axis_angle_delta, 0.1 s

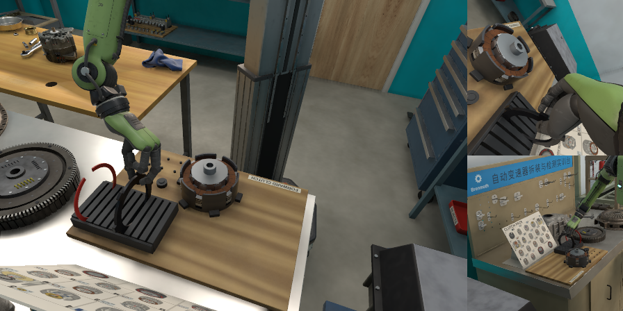R 183 -610 146, 26 -31 -92, 76 65 0, 15, tips 15 32 124, 24 62 125, 7 62 125, -10 40 66. Base. Camera 654 -703 617, -61 44 -66, 53 84 7

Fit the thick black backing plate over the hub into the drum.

position: 0.0 0.0 0.0; rotation: 0.96 0.19 0.19 0.2; gripper: 0.5; thumb: 0.0 0.5 0.0; index: 0.0 -0.5 0.0; middle: 0.0 -0.5 0.0; ring: 0.0 0.0 0.0
base: 0.0 0.0 0.0
